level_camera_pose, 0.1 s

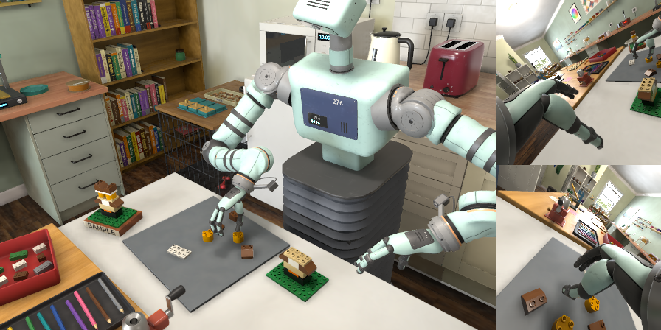R -79 651 838, -4 96 -27, -84 -18 -51, 39, tips 13 14 104, 18 64 105, 3 67 105. L 232 538 568, -35 91 20, 92 30 26, 81, tips 13 10 103, 18 -89 104, 3 -90 105. Base. Camera 739, -2 48 88, 100 5 0
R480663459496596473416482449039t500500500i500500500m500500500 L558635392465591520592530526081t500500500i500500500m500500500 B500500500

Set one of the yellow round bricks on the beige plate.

R472665467503596473412490453050t500494500i500506500m500503500
